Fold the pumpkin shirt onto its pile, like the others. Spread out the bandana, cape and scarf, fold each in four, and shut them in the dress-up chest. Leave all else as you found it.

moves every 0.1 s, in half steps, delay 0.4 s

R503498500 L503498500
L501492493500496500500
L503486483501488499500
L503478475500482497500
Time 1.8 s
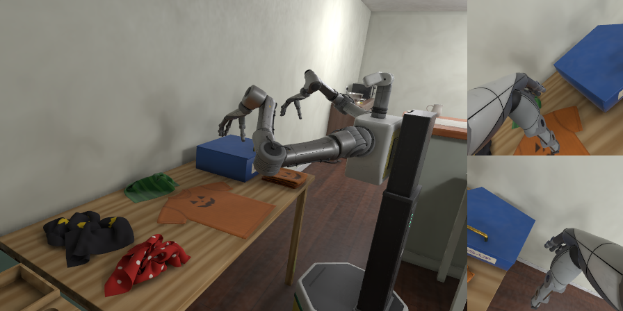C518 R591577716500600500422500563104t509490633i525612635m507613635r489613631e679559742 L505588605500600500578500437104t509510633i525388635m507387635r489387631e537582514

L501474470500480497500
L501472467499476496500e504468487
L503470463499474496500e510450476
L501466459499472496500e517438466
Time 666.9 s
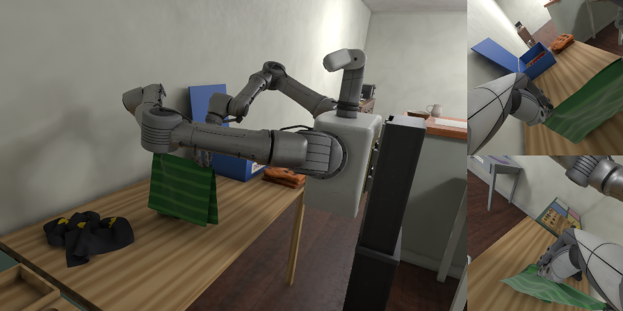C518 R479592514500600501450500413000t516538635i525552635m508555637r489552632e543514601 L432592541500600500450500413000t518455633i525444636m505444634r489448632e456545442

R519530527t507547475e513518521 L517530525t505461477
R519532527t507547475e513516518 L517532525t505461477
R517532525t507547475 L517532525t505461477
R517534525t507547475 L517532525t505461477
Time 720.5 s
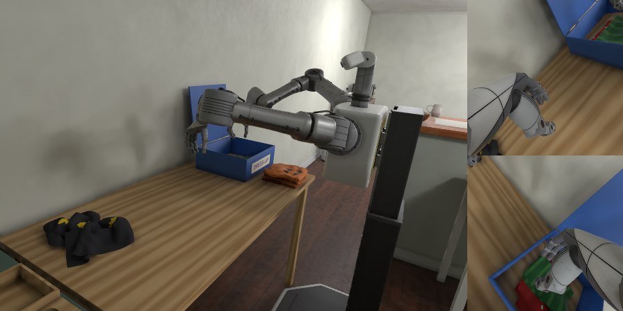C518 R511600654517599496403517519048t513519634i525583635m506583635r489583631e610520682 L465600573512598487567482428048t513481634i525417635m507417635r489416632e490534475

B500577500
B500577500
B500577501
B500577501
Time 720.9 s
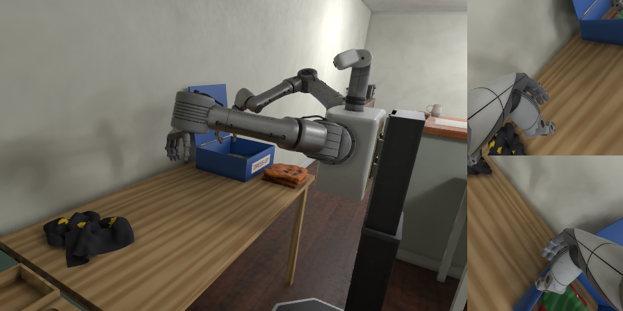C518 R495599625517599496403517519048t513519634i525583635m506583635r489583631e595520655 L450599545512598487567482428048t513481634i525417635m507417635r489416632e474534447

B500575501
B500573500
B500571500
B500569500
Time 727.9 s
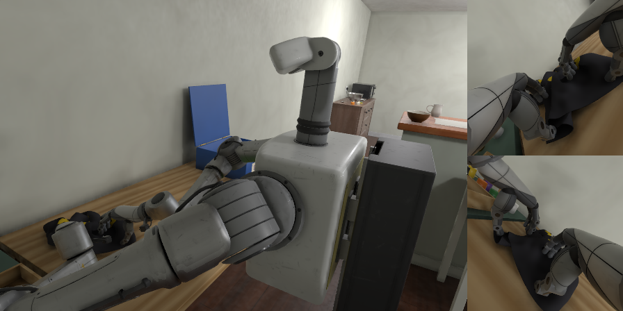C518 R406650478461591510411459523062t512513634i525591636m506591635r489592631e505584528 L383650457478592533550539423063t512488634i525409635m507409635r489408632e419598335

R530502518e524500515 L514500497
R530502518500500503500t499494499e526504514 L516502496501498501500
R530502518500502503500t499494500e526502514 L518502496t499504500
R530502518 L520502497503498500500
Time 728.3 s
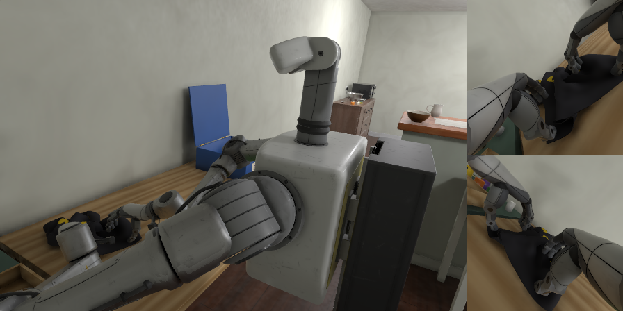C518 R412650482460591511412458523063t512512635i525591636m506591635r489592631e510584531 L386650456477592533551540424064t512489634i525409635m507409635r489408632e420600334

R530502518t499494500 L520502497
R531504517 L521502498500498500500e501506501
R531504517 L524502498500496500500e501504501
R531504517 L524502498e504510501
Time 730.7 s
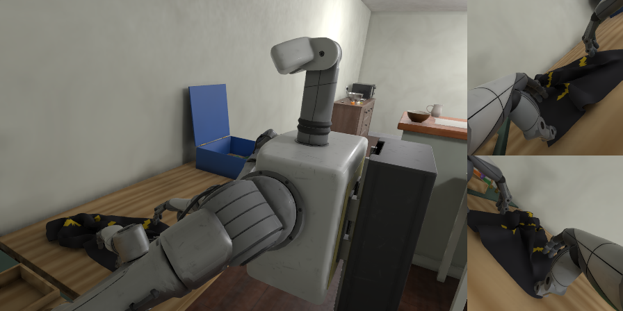C518 R447650498462592512412460527065t512510634i525591636m506591635r489592631e541579546 L416650455475592529560538429064t512489634i525409635m507409635r489408632e427611335

hold
R501496499500498500500
R500482500500498497500
R499462504500496494500t499494500
R497448506499496490500t500502501 L503504497
R496444510496494487500t501506501e500432511
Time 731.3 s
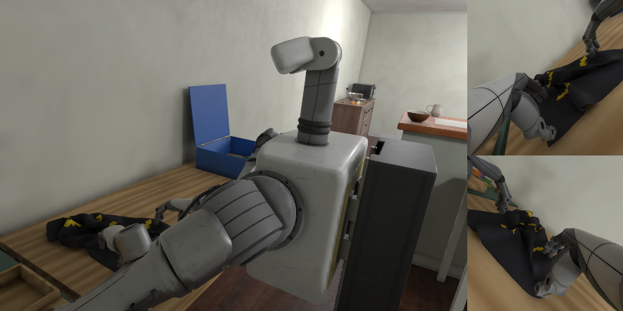C518 R448650498463592512412461528065t512510634i525591636m506591635r489592631e542578546 L417650455475593528560538430065t512490634i525409635m507409635r489408632e427612335

R494446514496494484500t501506500e499424510
R493450524497492480500e497422506
R493452533496492479500t500502500e501418504 Le503504500
R493456544496492479500
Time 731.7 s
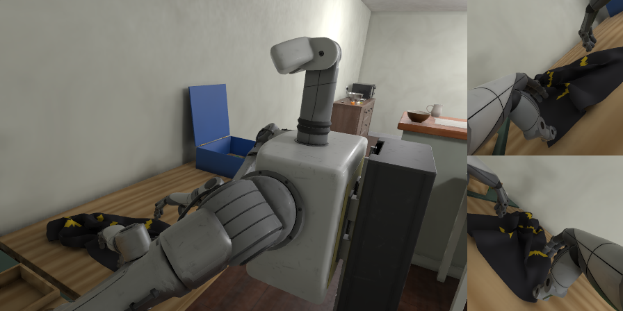C518 R448644499466594510410465526072t511504634i525591636m506591635r489592631e542572548 L417650455475593528560538429065t512490634i525409635m507409635r489408632e427612335

R493460552497492477500
R492462562497494477500
R492468571494494477500 Lt499506500
R493474575496494479500
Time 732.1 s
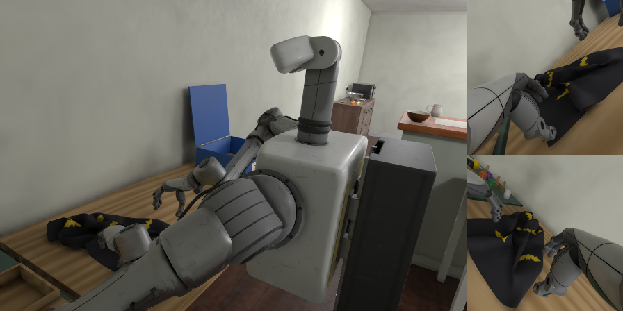C518 R446634504479598506405478522065t512510634i525591636m506591635r489592631e543555550 L417650455475593528560538430065t512490634i525409635m507409635r489408632e427612335

R493480575497494480500
R495486568497494483500e477442483
R495490557499496487500e470452482
R496494538500498492500
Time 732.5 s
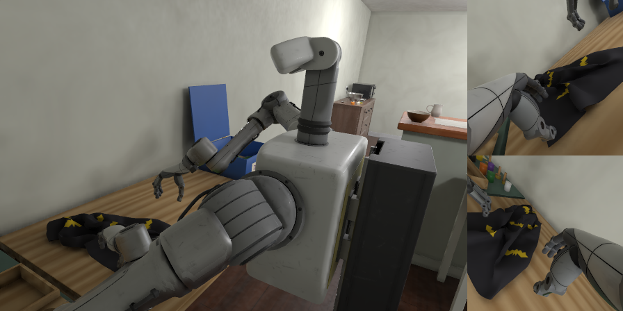C518 R445627517495600502402495517065t512510634i525591636m506591635r489592631e544539549 L417650455475593528560538430065t512490634i525409635m507409635r489408632e427612335

R499496516
hold
hold
hold
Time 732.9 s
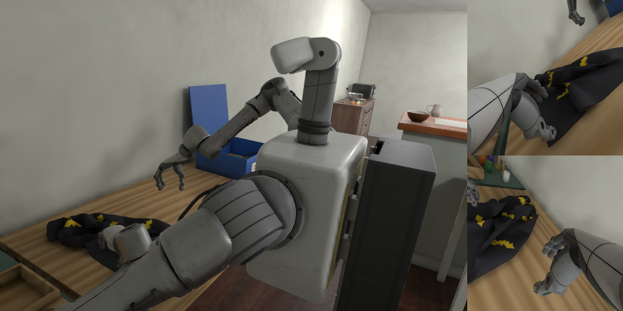C518 R444624531507600499401507512065t512511634i525591636m506591635r489592631e541527546 L417650455475593528560538430065t512490634i525409635m507409635r489408632e427612335

Lt499505500
hold
R499498496
hold
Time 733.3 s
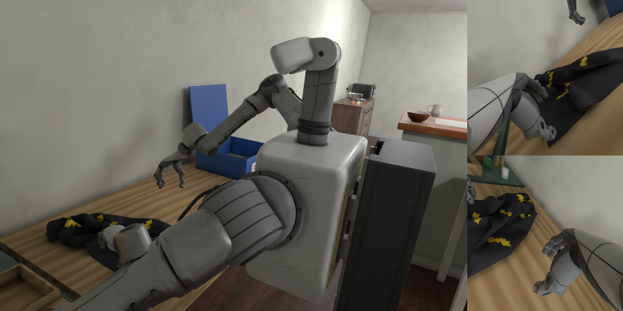C518 R444624534509600499401509512065t512511634i525591636m506591635r489592631e540525545 L417650455475593528560538430065t512490634i525409635m507409635r489408632e427612335

hold
hold
L501498499500500500500
hold
hold
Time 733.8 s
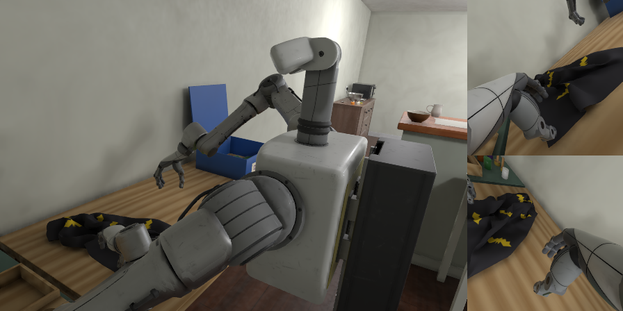C518 R444624533509600499401509512065t512511634i525591636m506591635r489592631e540526545 L417650455475593528560538430065t512490634i525409635m507409635r489408632e427612335

R503498497
L501498499t500501499
hold
Lt500500499
Lt500498500
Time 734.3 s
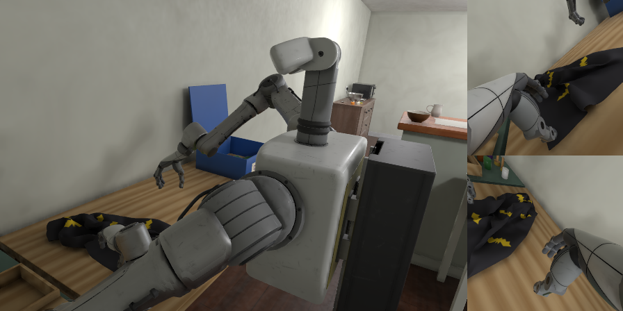C518 R444624533509600499401509512065t512511634i525591636m506591635r489592631e540526545 L417650455475593528560538429068t511493634i525409635m507409635r489408632e427612335

Lt500497500
R503500492t500498500i500502500m500502500r500502500 L500500497t500499500i500498500m500498500r500498500
R503502480500502503500 L500504497499498499500
R504504467501506504500 L500506497497498497500
R507506459501508504500 L500504500496498496500
R505510452501508504500 L500502500496496496500t500501501
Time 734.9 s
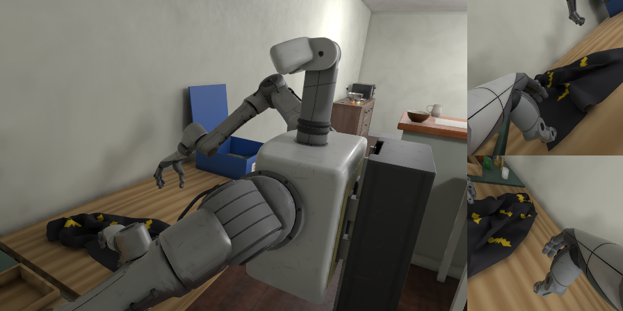C518 R444624533509600499401509512065t512510634i525591636m506591635r489592631e540526545 L417650455475593528560538430066t512491633i525409635m507409635r489408632e427612335

R505514446501508504500 L500502500496496496500
R505518443500510506500 L499502501496496493500
R504518445500510506500 L499502501496496493500t500502500
R503520446500510506500 L499502499494494494500t500503500
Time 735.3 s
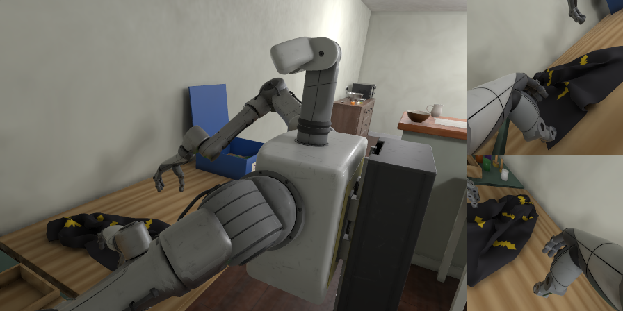C518 R445625526506600500402506517068t512509634i525593636m506593635r489594631e541529546 L417650455477594526562535430067t512490633i525407635m507407635r489406632e427611336

R500522446501510507500e470534499 L499502499494494494500
R498522448501510507500 L497502500494496494500
R496522451500510506500 L497502500494496494500
R496526451501510504500 L499502499494494494500t499503500
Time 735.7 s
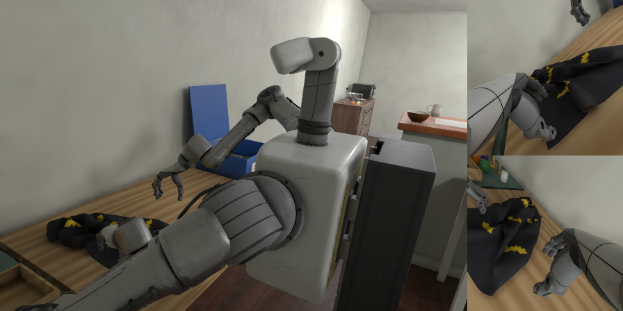C518 R445629515502600500403502524068t512509634i525593636m506593635r489594631e540536547 L416651455481596521566529430067t512490634i525407635m507407635r489406632e426610338

R493526451503512506500 L499502499493494493500
R491528452503514506500 L497502500493494493500t499503500
R487532451503516506500 L497504500491492492500
R487536453504516507500e442550476 L496504499491492492500
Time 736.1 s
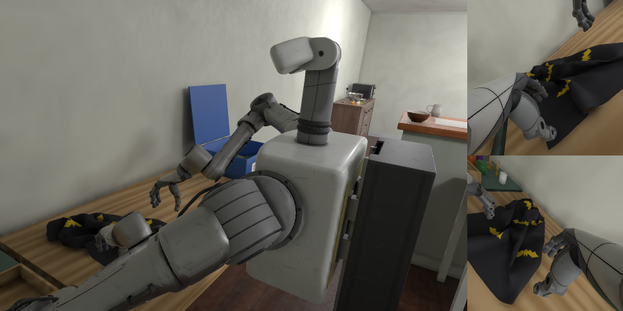C518 R444634505498600500405498531068t512509634i525593636m506593635r489594631e534544547 L416652455484597516569523431067t512490634i525407635m507407635r489406632e425609341

R490540459504516507500e450554476 L496504499490492490500
R496540470504516510500e462552479 L496504499490492490500
R500538480507512513500e477558483 L497504500493492490500
R504536490507508513500e486552486 L499502499496492493500
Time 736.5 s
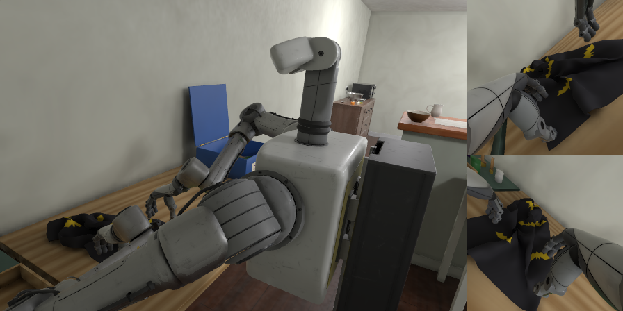C518 R442640495494600503409493541068t512509634i525593636m506593635r489594631e524554544 L415652455490599510574514434069t512492634i525407635m507407635r489406632e423608344

R504528496507506513500 L501502499496494496500
R504518496506504508500 L501500499497496497500
Lt500500499
R501504499 L499498499500500500500
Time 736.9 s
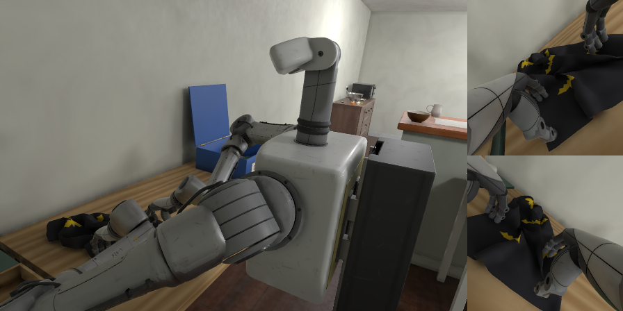C518 R440649490487599508414485550068t512509634i525593636m506593635r489594631e516565540 L414653454497600503578504438070t511493634i525407635m507407635r489406632e422607348

Lt500499499
L500498500t500499500
hold
hold
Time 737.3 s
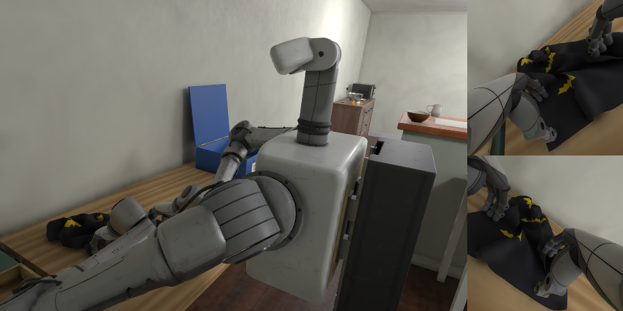C518 R441652490483598511417479551068t512509634i525593636m506593635r489594631e515571538 L414654454499600501580502440070t511493634i525407635m507407635r489406632e422607349

R504502501500500503500t500499499 L501498499
R507502507
R510502513
R511500514 L503498497
R513500515 Le496492501
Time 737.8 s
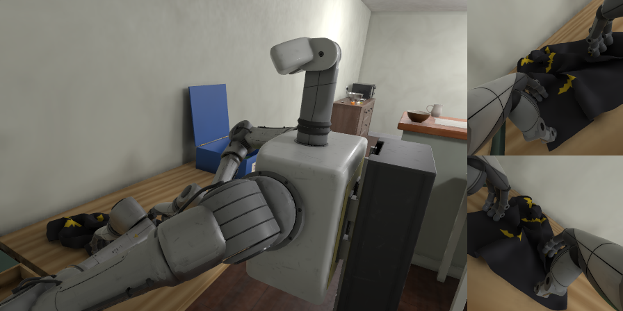C518 R441652490483598511416480551068t512509634i525593636m506593635r489594631e515570538 L414654454499600501580502440069t512492633i525407635m507407635r489406632e422607350

R513498513t500498501
R511498511
R509498508 L501498499499502501500
R504500507497498497500 L501498499
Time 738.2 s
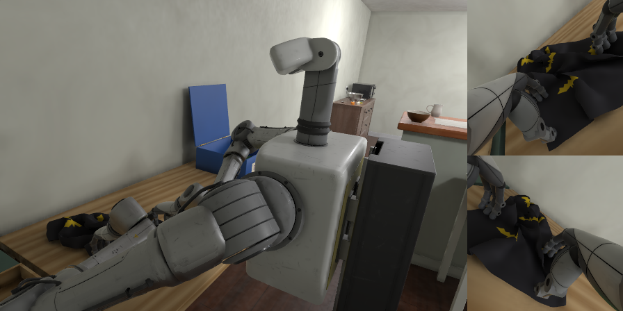C518 R442652492482598511417479551068t512509633i525593636m506593635r489594631e518570540 L414654454499600501580502440069t512492633i525407635m507407635r489406632e422607349

R500502503496498493500 L501498499500500500500
R499504501494500489500
R497504500493500487500
R497506500493500487500e490482499 L501500499
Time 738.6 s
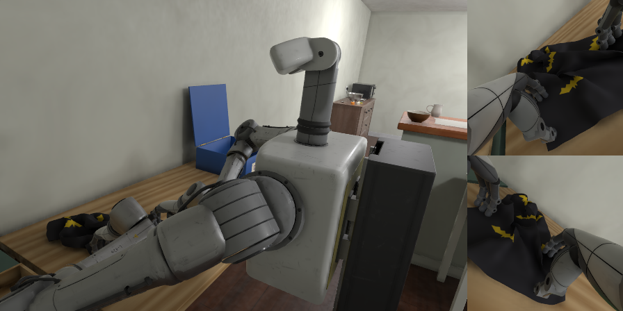C518 R444652494482598510417479551069t512508634i525593636m506593635r489594631e521570541 L414654454498600501579502439069t512492633i525407635m507407635r489406632e421605349

R499504501493500487500t500499500
R500504500493500490500
R500502500494500492500
R500500500
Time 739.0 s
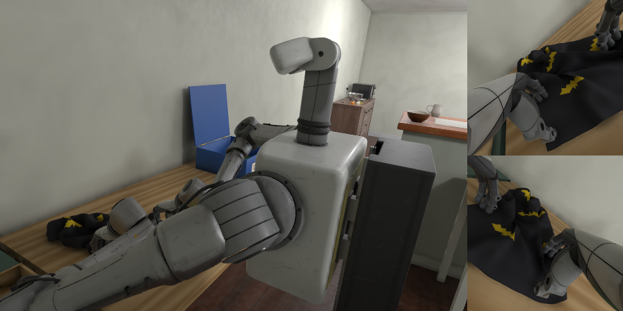C518 R444653495490599505415489551069t512508634i525593636m506593635r489594631e520567542 L414654454499600501579502439069t512492633i525407635m507407635r489406632e421605349

Lt500499500
Rt500501500 Lt500499501
hold
Rt500503500i500498500m500499500r500497500
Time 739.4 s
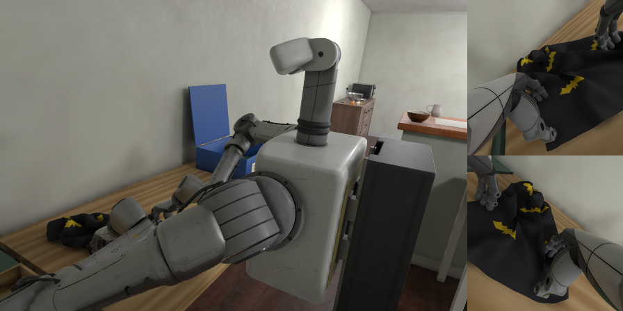C518 R444654495498600501414498552069t512508634i525593636m506593635r489594631e519564541 L414654454499600501579501439069t512492633i525407635m507407635r489406632e421606349

Rt500507500i500496500m500497500r500494500
Rt500508500i500495500
R501500501t500505500m500497500r500495500
Ri500497500m500497500r500495500
Rm500496500r500495500
R501500499
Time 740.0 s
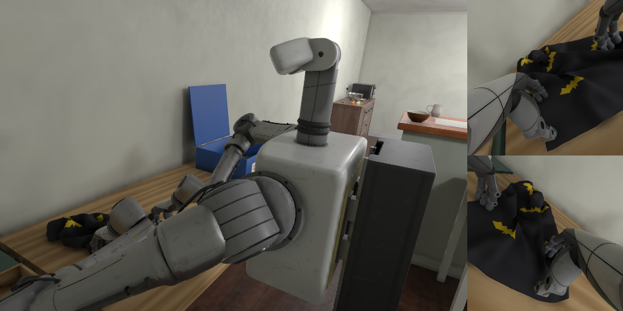C518 R444654495498600501414498552063t512512634i525591636m506591635r489589631e519564541 L414654454499600501579501439068t512491634i525407635m507407635r489406632e421605349

Ri500499500r500498500
Ri500499500m500498500r500498500
Rt500501500i500499500 Lt500500499
Rt500499500i500501500m500501500r500502500
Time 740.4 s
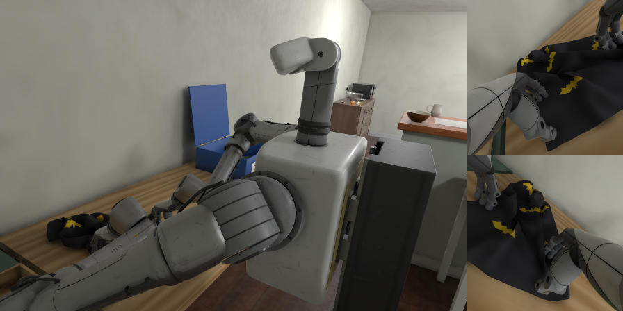C518 R444654495498600501414498552057t513515634i525587636m506588635r489583631e519564541 L414654454499600501579501439068t512491634i525407635m507407635r489406632e421605349

Rt499495500i500505500m500505500r500509500 L501502499
R501502499t499492500i500509500m500509500r500513500
Rt499492500m500508500r500512500
Rt499492500m500506500
Rt499494499m500504500
Rt499495499 Lt500499501m499500501
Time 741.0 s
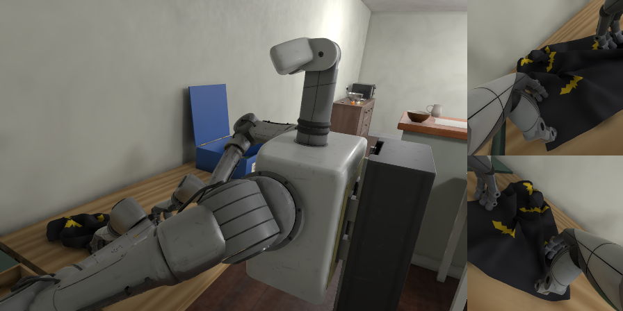C518 R444654495498600501414498552060t512513634i525589636m506589635r489587631e519564541 L414654454499600501579501439069t512492633i525407635m507407635r489406632e421606349

hold
hold
Rt500499500
Rm500501500
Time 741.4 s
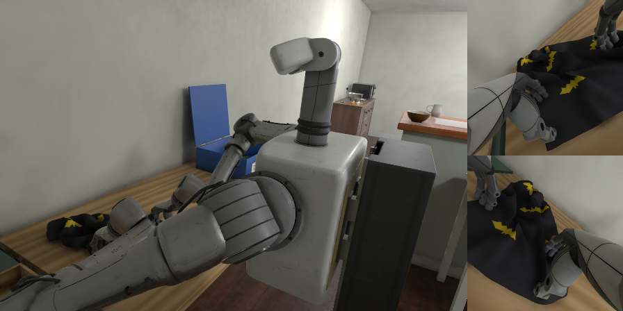C518 R444654495498600501414498552074t511506634i525595636m506596635r489597631e519564541 L414654454499600501579501439068t512492633i525407635m507407635r489406632e421606349

Rt500501500
hold
hold
Rt500502501 Lt500501500i499501500m500501500
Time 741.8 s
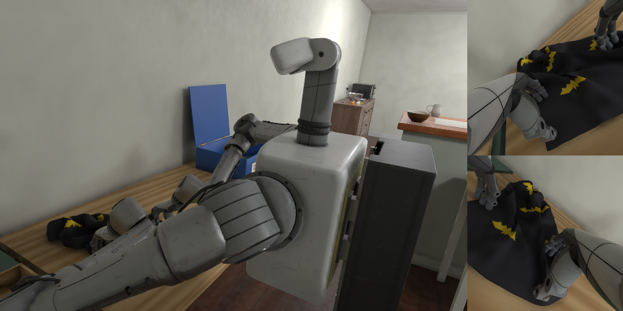C518 R444654495498600501415498552076t511504633i525595636m506597635r489597631e519564541 L414654454499600501579501439068t512491634i525407635m506407636r489406632e421606349

Rt501506501i500497500m500496501r500496500 Lt500497500i499505500m500504500r500504500
Ri500496500m500495500r500495500 Lt501496500i500506500m500505500r500505500
Rt501504500i500496500m500495500r500495500 L501504499i500506500m500505500r500505500
Rt501503500i500495500m500495500r500495500 Li500505500m500505500r500505500
Rt501504500i500495500m500495500r500495500 Lt501496500i500505500m500505500r500505500
Rt501504500i500495500m500495500r500495500 Li500505500m500505500r500505500
Rt501504500i500495500m500495500r500495500 Lt501495500i500505500m500505500r500505500
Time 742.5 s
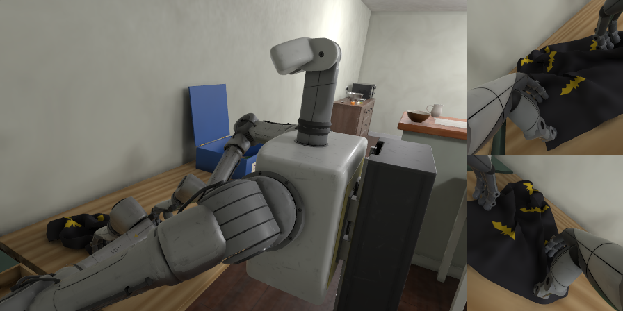C518 R444654495498600501414498552069t511507634i525592636m506593635r489593631e519564541 L414654454499600501579501439063t512490634i525412635m506410636r489410632e421605349

Rt501505500i500495500m500495500r500495500 Li500505500m500505500r500505500
Rt501505500i500495500m500495500r500495500 Lt501495500i500504500m500505500r500506500
Rt501505500i500495500m500495500r500495500 Lt501494500i500504500m500505500r500506500
Rt501505500i500495500m500495500r500495500 Li500504500m500505500r500506500
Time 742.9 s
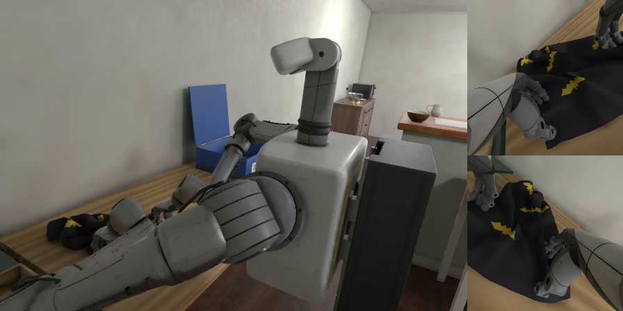C518 R444654495498600501414498552062t512510634i525587636m506588635r489587631e519564541 L414654454499600501579501439056t512489634i525418635m506416635r489416632e421606349

Rt501505500i500494500m500495500r500495500 Lt501494500i500504500m500505500r500506500
Rt501505500i500494500m500495500r500495500 Lt501494500i500504500m500505500r500506500
Rt501505500i500494500m500495500r500495500 Lt501494500i500504500m500505500r500506500
Rt501505500i500494500m500495500r500495500 Lt501494500i500504500m500505500r500506500
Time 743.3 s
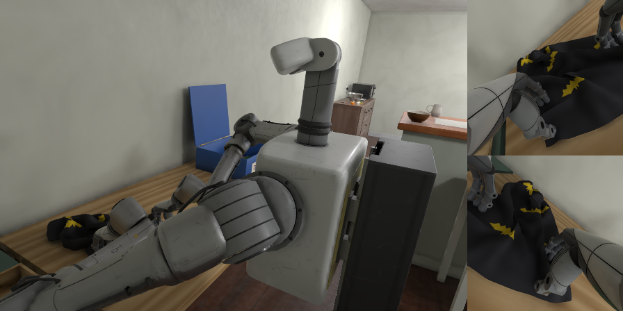C518 R444654495498600501414498552052t513514634i525581636m506582635r489580631e519564541 L415654454499600501579501439047t513486634i525424635m506422635r489424632e421606349

Rt501505500i500494500m500495500r500495500 Lt501493500i500504500m500505500r500506500
Rt501505500i500493499m500495500r500495500 Lt501493500i500504500m500505500r500506500
Rt501505500i500493499m500495500r500495500 Lt501493500i500504500m500505500r500506500
Rt501505500i500494500m500495500r500495500 Lt501493500i500504500m500505500r500506500
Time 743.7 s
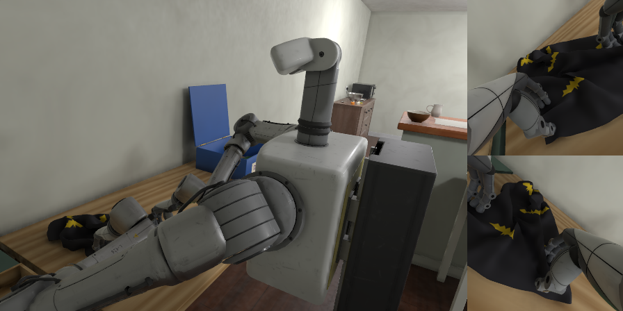C518 R444654495498600501414498552041t513518634i525575636m506576635r489574631e519564541 L415654454499600501579501439038t513483634i525429635m506428635r489431632e421605349

Rt501505500i500495500m500495500r500495500 Lt501493500i500505500m500505500r500506500
Rt501505500i500495500m500495500r500495500 Lt501493500i500505500m500505500r500506499
Rt501505500i500494500m500495500r500495500 Lt501492500i500505500m500505500r500506499
Rt501506500i500494500m500495500r500495500 Lt501492500i500505500m500505500r500505500
